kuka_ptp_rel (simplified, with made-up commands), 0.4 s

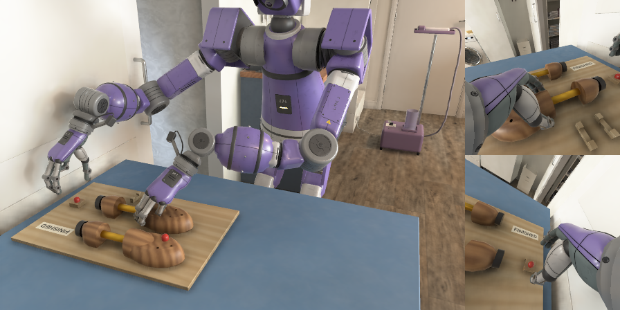R joints 55 47 -17 89 38 -73 22, 581 -390 82, -1 0 -100, 98 -19 -1, 73, tips 15 5 124, 24 92 125, 7 93 125, -10 40 66. L joints 69 3 -65 83 11 -65 82, 549 -160 36, 7 -44 -90, -100 -8 -4, 61, tips 15 -7 124, 24 -82 125, 6 -84 126, -10 -43 55. Torso joints 442. Base. Camera 1166 415 559, -80 -43 -41, -47 88 -1

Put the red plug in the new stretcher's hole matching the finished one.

R: GRIP(37.9)
R: SET_thumb({thumb_x -0.1, thumb_y 14.0, thumb_z 0.0})
R: SET_index({index_x 0.0, index_y -15.7, index_z 0.1})
R: SET_middle({middle_x 0.0, middle_y -15.6, middle_z 0.1})
L: GRIP(78.5)
L: SET_thumb({thumb_x -0.1, thumb_y 8.2, thumb_z -0.7})
L: SET_index({index_x 0.1, index_y -11.4, index_z 0.1})
L: SET_middle({middle_x 0.0, middle_y -11.2, middle_z 0.1})
L: SET_ring({ring_x 0.0, ring_y 1.2, ring_z 4.1})
